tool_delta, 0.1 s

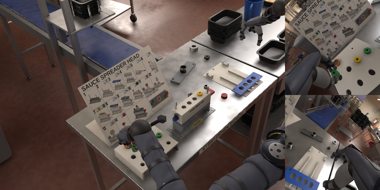R 445 824 1289, 0 100 0, -67 -1 74, 70, tips 15 4 125, 24 89 126, 6 89 126, -10 41 66, -21 39 60. L -121 959 795, 0 100 0, 55 0 -84, 16, tips 15 -31 124, 24 -62 126, 7 -62 125, -10 -40 60, -21 -40 55. Base. Camera 1070, -6 66 75, 100 9 0

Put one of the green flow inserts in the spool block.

R499500500500500500501t500500500i500500500m500500500r500500500l500500500 L537494463500500500486t501486496i498508497m500507497r500500499l500500499 B500500500
